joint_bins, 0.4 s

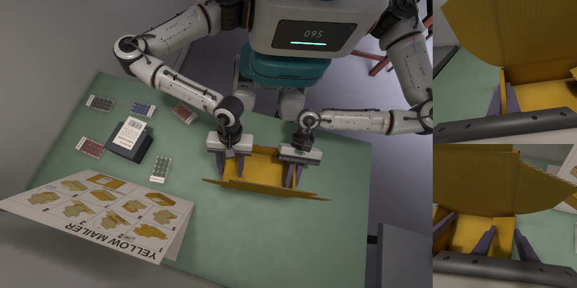R joints 90 54 -93 120 71 -74 74, 488 -191 810, 38 9 -92, -7 -99 -13, 53. L joints 81 19 -107 112 22 -82 103, 533 16 765, 78 -7 -62, -9 -100 0, 9. Torso joints 233. Base. Camera 642 -226 1501, -34 -3 -94, -8 100 0

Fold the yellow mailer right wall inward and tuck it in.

108 117 104 151 23 114 182 77 128 128 128 128 128 128 128 15 128 128 128 128
